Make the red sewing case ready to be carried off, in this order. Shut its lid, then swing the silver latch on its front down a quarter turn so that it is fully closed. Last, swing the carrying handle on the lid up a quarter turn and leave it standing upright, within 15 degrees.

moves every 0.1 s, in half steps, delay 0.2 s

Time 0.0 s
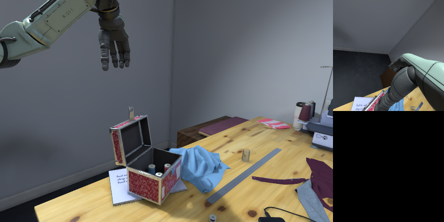C518 R452516430500600500506500600115t519487648i527625649m505626650r484626645e384506390

hold
Rt508504502i500504499m500501500
Rt544531501i502518492m500511498r500505499
Rt569567485i505534480m500527495r498514495
Rt561597460i506540471m500541486r496535482
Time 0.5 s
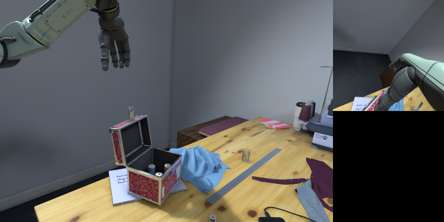C518 R452516430500600500506500600115t521488648i527626649m505626650r484626645e384506390

Rt514604444i505529476m501543476r495535480
Rt481576455i503515485m501524484r496529479
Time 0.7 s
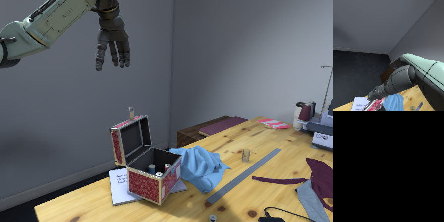C518 R452516430500600500506500600106t563515648i529642642m505638648r483632644e384506390

Rt477536479m501515486r498511491
Rt486510497i500498501m500506494
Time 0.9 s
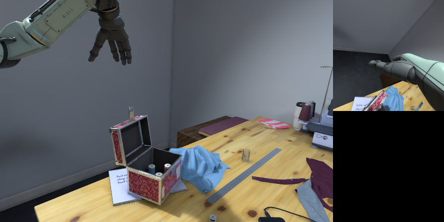C518 R452516430500600500507500600063t597584613i533664625m505668636r480658631e384506390

Rt498501500i498478513m500491506r500494505
Rt502497502i497449516m500458519r502472515
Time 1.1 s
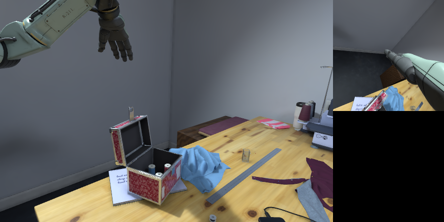C518 R452516430500600500507500600035t576620591i534669619m506679627r478670621e384506390

Rt505495503i497440504m500432513r503445513
Rt502496503i498452493m500440499r504441503
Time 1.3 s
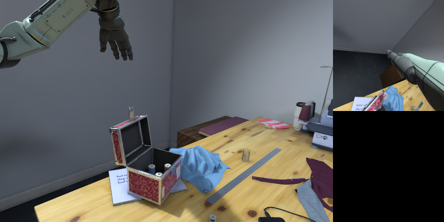C518 R452516430500600500506500600032t573621592i534663624m506680626r478668623e384506390

Rt505496502m500463491r502457493
Rt503498500
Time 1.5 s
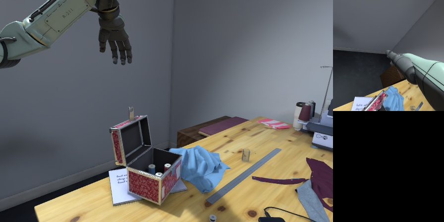C518 R452516430500600500506500600000t575618593i531620634m506639643r480640636e384506390

Rt502498500m500494498r500492496
Rr500496497
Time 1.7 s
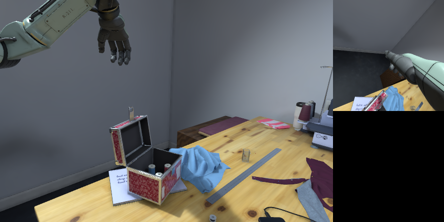C518 R452516430500600500506500600000t577616595i530599626m506607635r482603632e384506390

R505498501501504497500
R512494505502510496500
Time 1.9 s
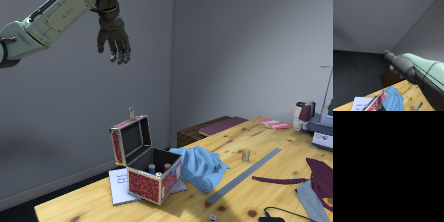C518 R452516430500600500506500600000t579615595i530597626m506603634r482597629e384506390

R521490509505518493500
R532488512507524489500
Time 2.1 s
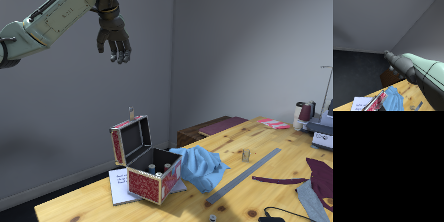C518 R453516430501600500508500600000t579614595i530597626m506601633r482595627e384506390

R537486516506528487500
R539484517508532486500
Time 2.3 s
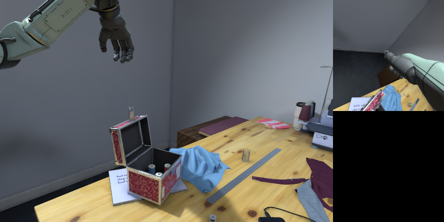C518 R455515431503600502514498599000t579614595i530597626m506601633r482594627e384507390

R539484517507532484500
R539486517507532484500
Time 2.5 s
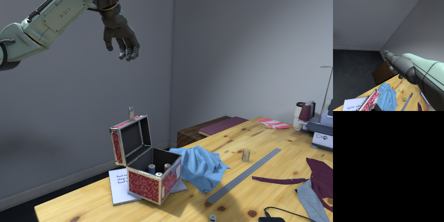C518 R460514433508600504525495597000t579614595i530597626m506601633r482594627e384508391

R540484518509532483500
R540484518509532483500
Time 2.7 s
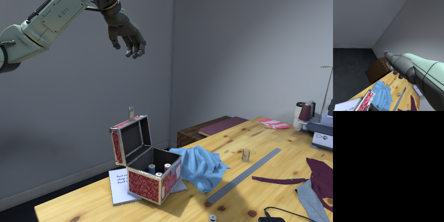C518 R465512435514599505536490593000t579614595i530597626m506601633r482594627e383510391

R538486518507532484500
R534486515507532484500
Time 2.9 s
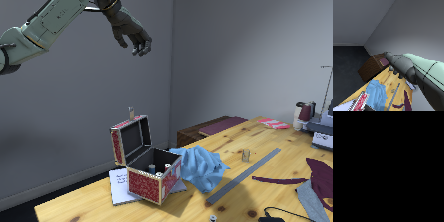C518 R469510437520598506547485587000t579614595i530597626m506601633r482594627e382511393

R531486514507532484500
R528484512507532484500
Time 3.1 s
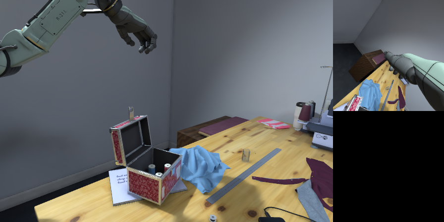C518 R474509439526596506556480580000t579614595i530597626m506601633r482594627e381513395

R523486512508532486500
R519486510507532484500
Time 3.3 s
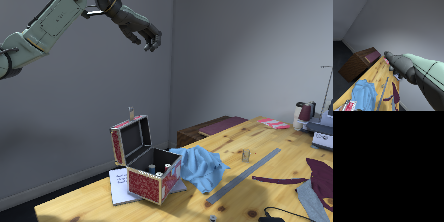C518 R478507440532595505565474572000t579614595i530597626m506601633r482594627e379514397

R515486510507532484500
R511486507507534484500
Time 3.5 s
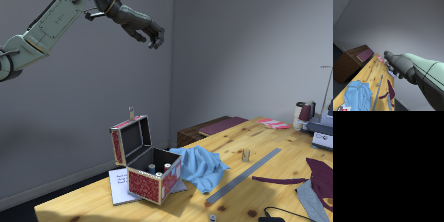C518 R481505441537593504572469562000t579614595i530597626m506601633r482594627e378516400

R507486505507534484500
R505484504507532484500
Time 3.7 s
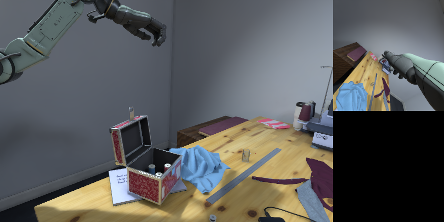C518 R483504442542591502577463552000t579614595i530597626m506601633r482594627e376518403

R502486503505532485500
R498486501505532485500
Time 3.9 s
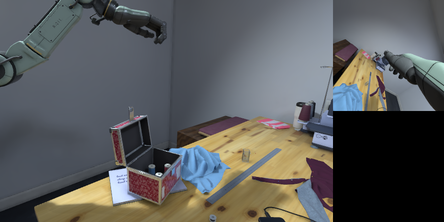C518 R485502442548588499581457540000t579614595i530597626m506601633r482594627e374520406

R493486500507532484500
R490488499508532486500
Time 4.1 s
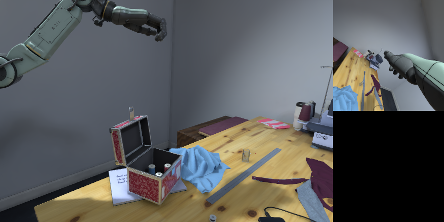C518 R485500442552585495582452529000t579614595i530597626m506601633r482594627e371522409

R489486497506532487500
R488484495505532485500
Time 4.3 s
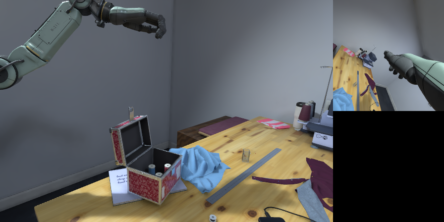C518 R485498442556582491582446517000t579614595i530597626m506601633r482594627e369524412

R486486496505534485500
R486488496506534487500
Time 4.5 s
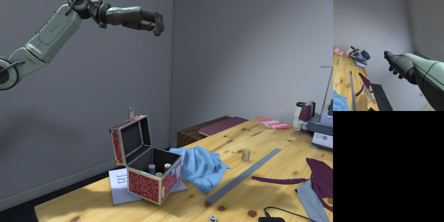C518 R484497441559580487581441505000t579614595i530597626m506601633r482594627e367525415

R489488497506532487500
R489486497506532487500
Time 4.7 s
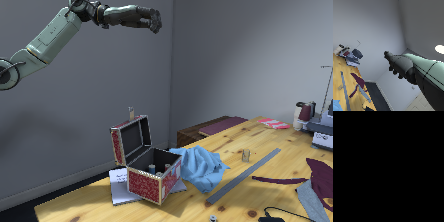C518 R483495441561577482577437494000t579614595i530597626m506601633r482594627e365525418

R489486497505528488500
R492490498504522491500
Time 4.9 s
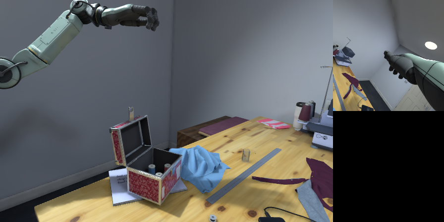C518 R481493440563574476572433482000t579614595i530597626m506601633r482594627e364524421

R495496499503514494500
hold
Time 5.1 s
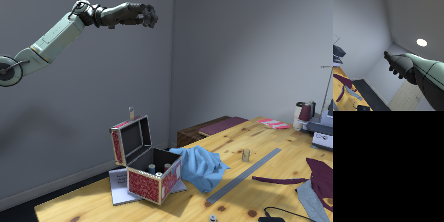C518 R480492439563572471567431473000t579614595i530597626m506601633r482594627e363523423

hold
hold
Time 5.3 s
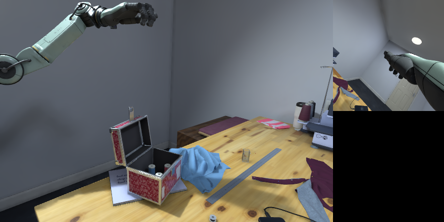C518 R480491439563571469563429468000t579614595i530597626m506601633r482594627e363522425

R500502500
R500508500e501508502
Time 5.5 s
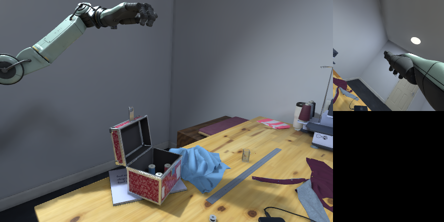C518 R480491439563570468563429468000t579614595i530597626m506601633r482594627e363522425

R500518500e501518502
R500528500e501528502
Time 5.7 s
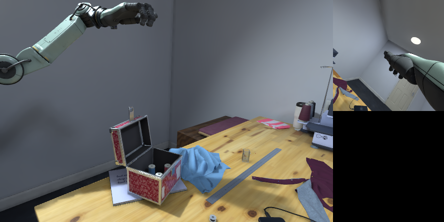C518 R480491439563571468563429468000t579614595i530597626m506601633r482594627e363522425

R500536500e500536500
R500546500e499542498
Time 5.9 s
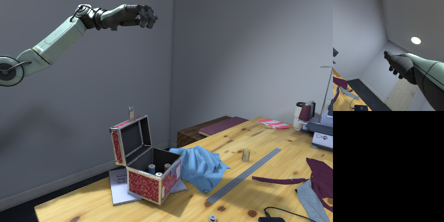C518 R480493439563571468563429468000t579614595i530597626m506601633r482594627e363524425

R500548500e497544499
R500544500e500542500
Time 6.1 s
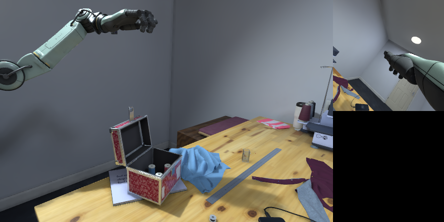C518 R480498439563571468563429468000t579614595i530597626m506601633r482594627e363528425

R500542500e500540500
R498538501e500538500
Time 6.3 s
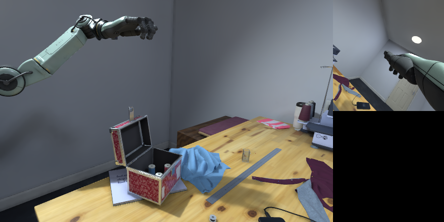C518 R480503439563571468563429468000t579614595i530597626m506601633r482594627e363533425

R497538499e500538500
R499536498e500538500
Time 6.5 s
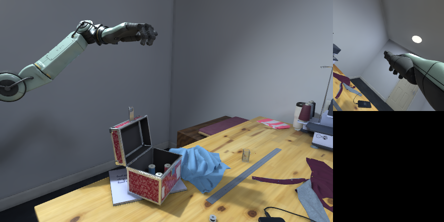C518 R480508439563571468563429468000t579614595i530597626m506601633r482594627e363538425

R500538500e500538500
R500538500e501538502
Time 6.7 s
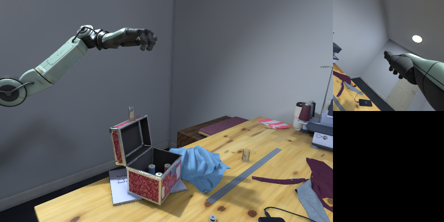C518 R480512439563571468563429468000t579614595i530597626m506601633r482594627e363542425

R500540500e500540500
R500538500e500538500
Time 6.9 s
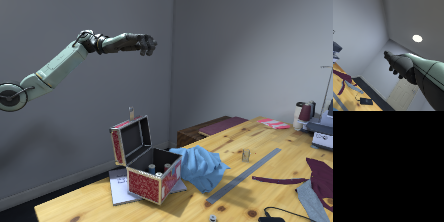C518 R480516439563571468563429468000t579614595i530597626m506601633r482594627e363546425

R500536500e500536500
R500536500e501536502
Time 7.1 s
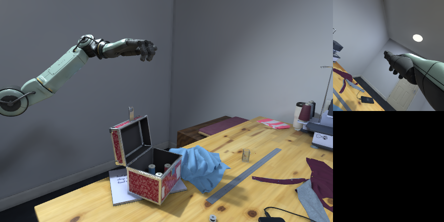C518 R480521439563571468563429468000t579614595i530597626m506601633r482594627e363551425

R500540500e500540500
R498538501e501538502
